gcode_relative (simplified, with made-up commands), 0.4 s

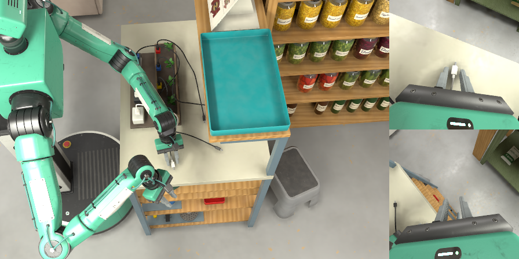R 484 -478 202, 38 -27 -89, -58 -82 1, 28. L 509 -248 26, 3 -43 -90, -99 -11 1, 29. Base. Camera 512 -987 1649, 6 47 -88, 99 -15 -1

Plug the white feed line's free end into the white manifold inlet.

T2 G91 G1 X0.4 Y0.5 Z-7.8 A-0.4 B-0.3 C0.3 S28.5
